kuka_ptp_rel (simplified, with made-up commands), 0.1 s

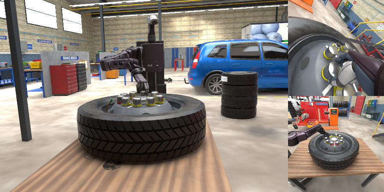R joints 71 44 -75 93 62 -58 24, 578 -128 242, 0 0 -100, 89 46 0, 36, tips 12 15 104, 20 65 106, 5 62 105, -9 36 47, -19 35 42. Torso joints 696. Base. Camera 1972 -243 463, -98 8 -17, 9 100 -3

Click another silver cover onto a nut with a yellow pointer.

PTP_REL {A1 -0.40, A2 -0.03, A3 -0.07, A4 -0.35, A5 -0.17, A6 0.48, A7 -0.23}
GRIP(20.8)
SET_thumb({thumb_x -0.3, thumb_y 3.2, thumb_z -2.1})
SET_index({index_x 0.2, index_y -2.7, index_z -1.7})
SET_middle({middle_x 0.0, middle_y -1.8, middle_z -1.0})
